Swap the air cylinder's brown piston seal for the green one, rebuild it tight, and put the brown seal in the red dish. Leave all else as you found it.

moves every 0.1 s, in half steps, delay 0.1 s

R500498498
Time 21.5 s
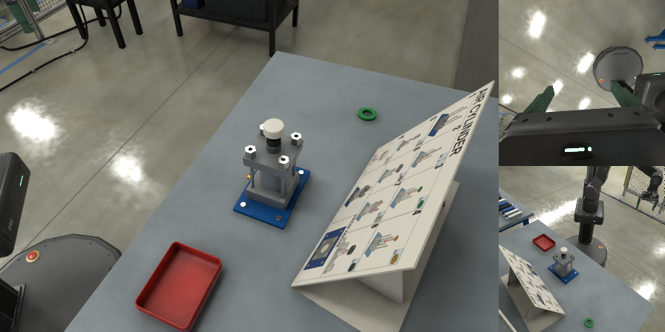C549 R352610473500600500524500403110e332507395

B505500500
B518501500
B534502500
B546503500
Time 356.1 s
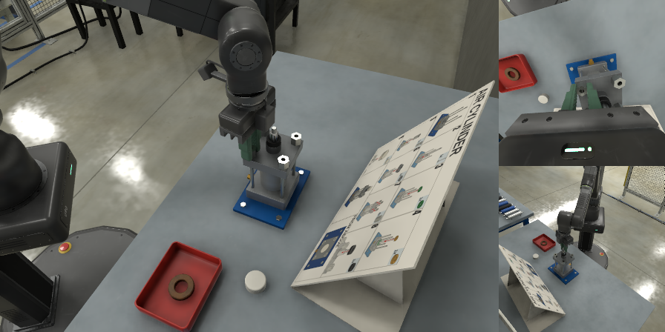C549 R495629368500600500557500582018e418520377

R498500500500612500500
R498500500500614500500
R498500500500614500500
R498500502500614500500
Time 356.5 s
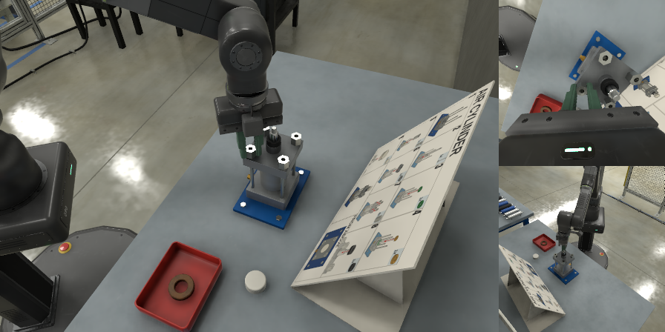C549 R495629368500600500599500511018e418520377

R498500502500614500500
R498500502500614500500
R500500500500614500500
R500500500500614500500
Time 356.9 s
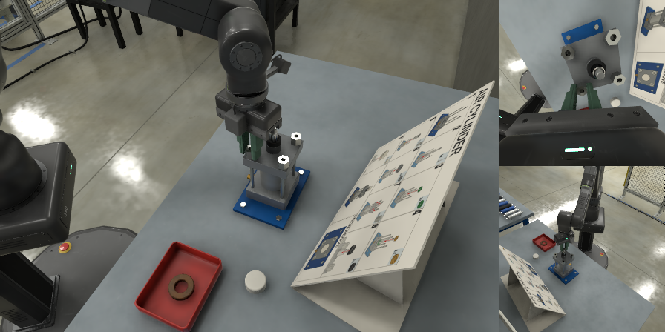C549 R495629368500600500572500431018e418520378

R500500500500614500500
R500500500500614500500
R500500500500614500500
R500500500500614500500
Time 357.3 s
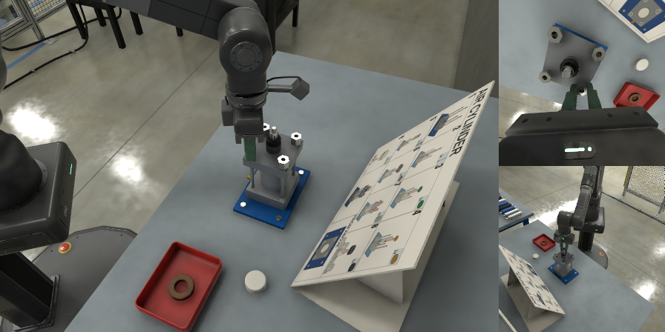C549 R495629368500600500493500400018e418520377

R500500500500614500500
R500500500500614500500
R500500500500614500500
R500500500500614500500
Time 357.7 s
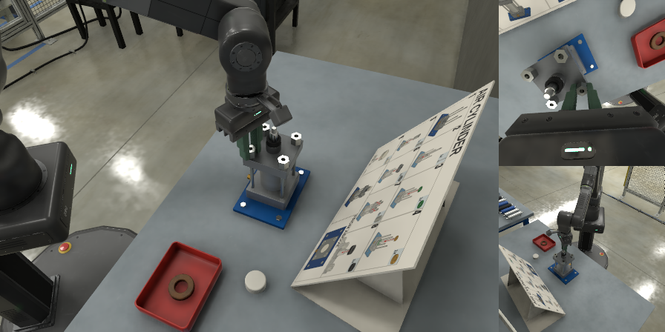C549 R495629368500600500419500441018e418520377

R500500500500614500500
R500500500500614500500
R498500500500614500500
R498500500500614500500
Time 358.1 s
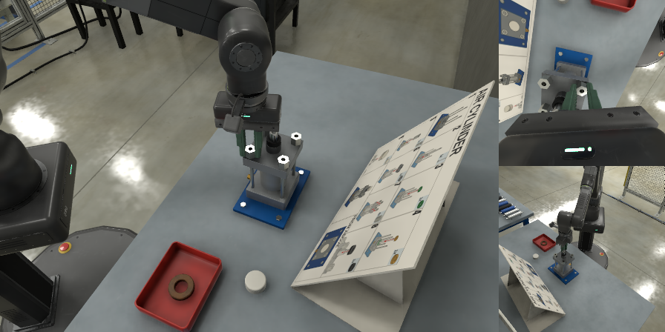C549 R495629368500600500403500524018e418520377

R498500500500614500500
R498500500500606500515
R498500500500566500508
hold
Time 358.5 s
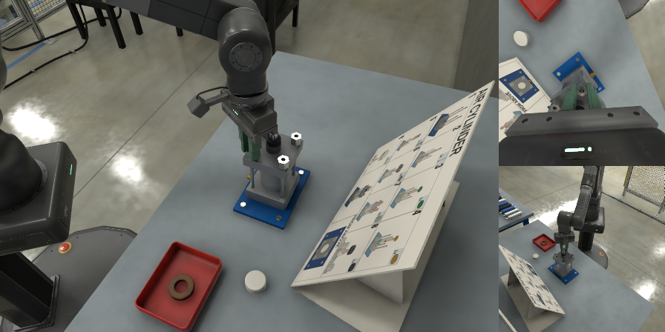C549 R495629368500600500449500586018e418520377

hold
R498500500500500500500
hold
R498496500500492500500
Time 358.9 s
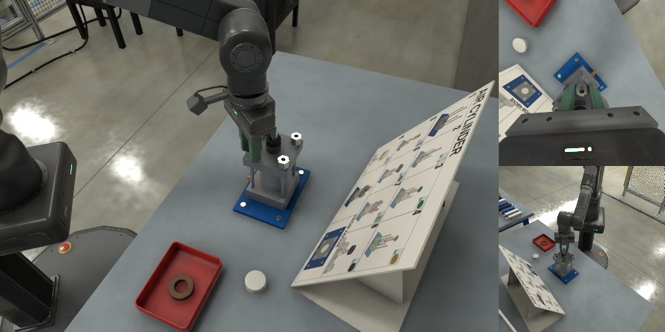C549 R495629368500600500453500588026e418520377

R498498500500452500500
R498498500500408500500
R498498500500390500500
R498498500500386500500
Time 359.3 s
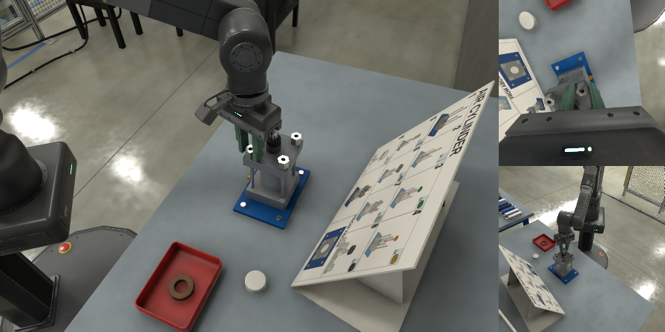C549 R495629368500600500418500557026e418520377

R498498500500386500500
R498500500500386500500
R498500500500386500500
R498498500500386500500
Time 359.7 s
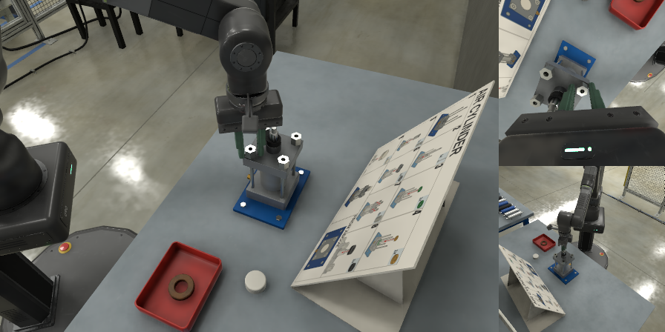C549 R495629368500600500403500474026e418521378

R498498500500386500500
R498498500500386500500
R498498500500386500500
R498498500500386500500
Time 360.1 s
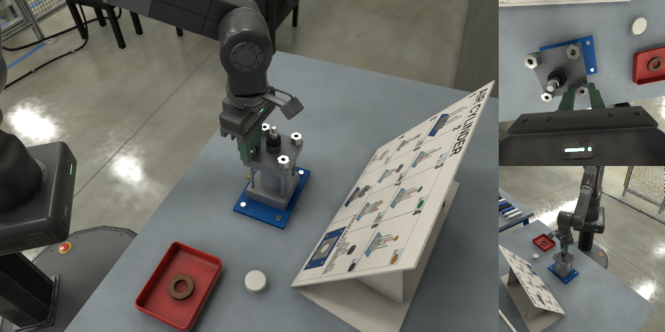C549 R495629368500600500458500409026e418521378

R498498500500386500500
R498500500500386500500
R498500500500386500500
R498498500500386500500
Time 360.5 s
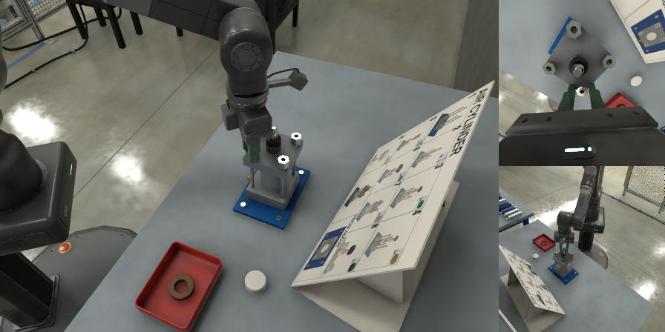C549 R496629368500600500543500410026e418521378

R498498500500386500500
R498498500500386500500
R498498500500386498500
R498498500500386498500
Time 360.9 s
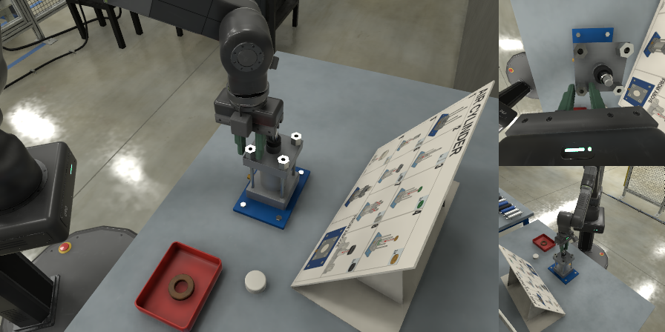C549 R496629368500600500597500475026e418521377

R498498500500386500500
R498500500500386500500
R498500500500388500500
R498498500500396500474
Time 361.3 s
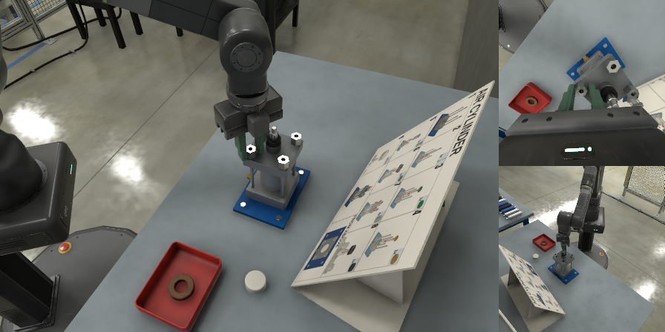C549 R496629368500600500582500558026e418521377

R498498500500434500500
hold
hold
hold
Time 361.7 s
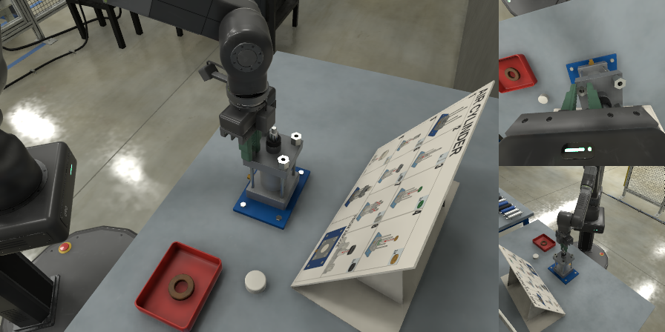C549 R495629368500600500553500585018e418521377

hold
R498498500500508500500
R498498500500548500500
R498498500500592500500
R498498500500612500500
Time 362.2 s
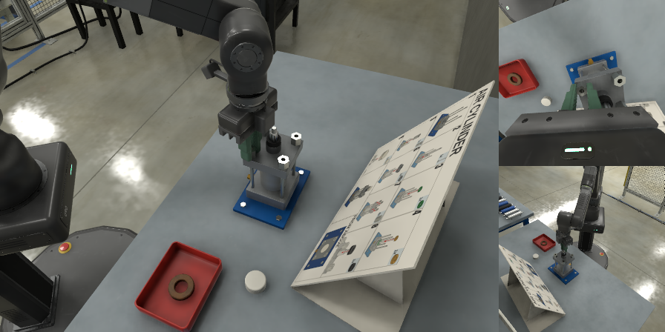C549 R495629368500600500566500575018e418521377

R498498502500614500500
R498498502500614500500
R498498502500616500500
R498498502500616500500
